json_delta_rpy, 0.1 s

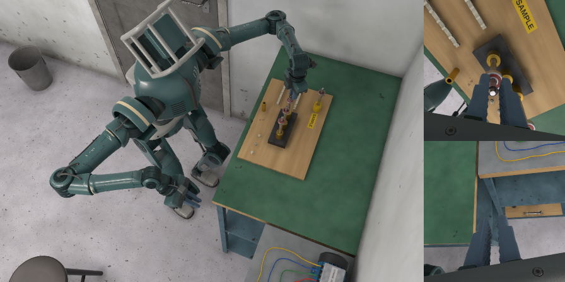R 398 -304 226, 62 26 -74, 39 -92 0, 11. L 422 310 201, 0 0 -100, 86 -51 0, 14. Base. Camera 819 -636 1601, -34 36 -87, 80 60 -6

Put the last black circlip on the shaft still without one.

{"left": {"position": {"x": 0.0, "y": -0.1, "z": -3.8}, "grip": 0.10}}
